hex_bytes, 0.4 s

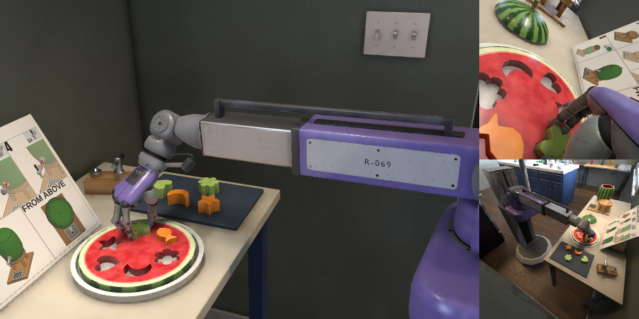R -238 594 944, -2 100 3, -75 1 -66, 36, tips 15 20 122, 24 72 123, 6 70 123, -8 29 67, -17 31 59. Base. Camera 638, -1 42 91, 100 2 0

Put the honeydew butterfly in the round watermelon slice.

8018018278008008009597F679980F80984C8087FA82E8148057FF80D8007FE7F2800800800
